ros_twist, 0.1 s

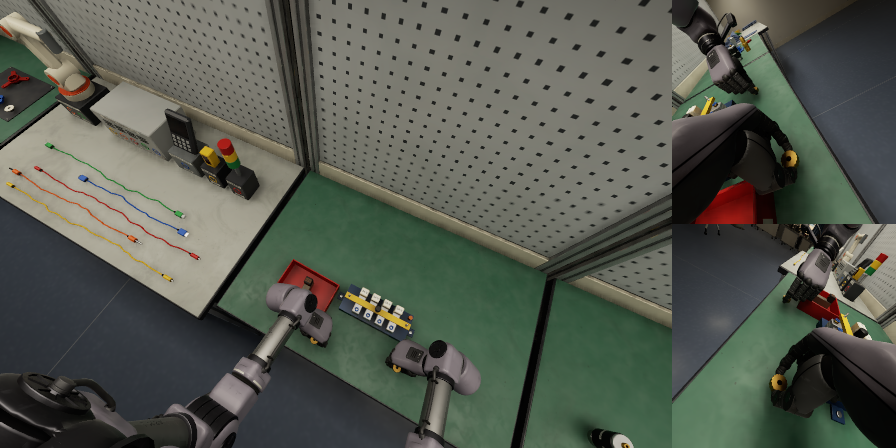R 309 -126 843, -16 -2 -99, 8 100 -3, 9, tips 14 29 124, 22 63 125, 5 43 71, -11 40 63, -27 37 57. L 262 125 844, -15 3 -99, -8 100 4, 10, tips 14 -28 124, 22 -62 125, 5 -44 71, -11 -40 63, -27 -38 57. Base. Camera 215 29 1806, 39 21 -90, 47 -88 0

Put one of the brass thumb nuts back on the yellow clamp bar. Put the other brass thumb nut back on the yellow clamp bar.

right_twist: {linear: {x: 0.002, y: 0.002, z: 0.149}, angular: {x: 0.00, y: 0.00, z: 0.00}}
right_gripper: {position: 0.000}
right_thumb: {thumb_x: 0.000, thumb_y: 0.000, thumb_z: 0.000}
right_index: {index_x: 0.000, index_y: 0.000, index_z: 0.000}
right_middle: {middle_x: 0.000, middle_y: 0.000, middle_z: 0.000}
right_ring: {ring_x: 0.000, ring_y: 0.000, ring_z: 0.000}
right_little: {little_x: 0.000, little_y: 0.000, little_z: 0.000}
left_twist: {linear: {x: -0.001, y: 0.003, z: 0.165}, angular: {x: 0.00, y: 0.00, z: 0.00}}
left_gripper: {position: 0.000}
left_thumb: {thumb_x: 0.000, thumb_y: 0.000, thumb_z: 0.000}
left_index: {index_x: 0.000, index_y: 0.000, index_z: 0.000}
left_middle: {middle_x: 0.000, middle_y: 0.000, middle_z: 0.000}
left_ring: {ring_x: 0.000, ring_y: 0.000, ring_z: 0.000}
left_little: {little_x: 0.000, little_y: 0.000, little_z: 0.000}
cmd_vel: {linear: {x: 0.000, y: 0.000}, angular: {z: 0.00}}
